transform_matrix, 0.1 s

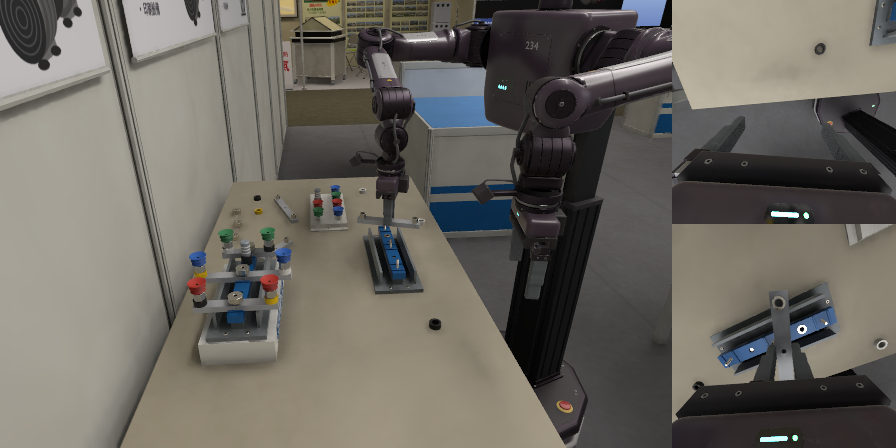R 455 -40 117, -1 0 -100, -64 -76 1, 22. L 436 383 190, 0 0 -100, -52 -86 0, 110. Base. Camera 991 869 609, -36 -83 -44, -91 40 -2
right matrix: 0.765 -0.644 -0.009 0.455 -0.645 -0.765 -0.003 -0.040 -0.005 0.008 -1.000 0.117; gripper: 0.022
left matrix: 0.855 -0.518 -0.001 0.436 -0.518 -0.855 0.000 0.383 -0.001 0.000 -1.000 0.190; gripper: 0.110
base: 0.000 0.000 0.000

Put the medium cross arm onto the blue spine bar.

right matrix: 0.886 -0.463 -0.003 0.475 -0.463 -0.886 0.002 0.019 -0.003 -0.001 -1.000 0.126; gripper: 0.001
left matrix: 0.855 -0.518 0.000 0.436 -0.518 -0.855 0.000 0.383 0.000 0.000 -1.000 0.190
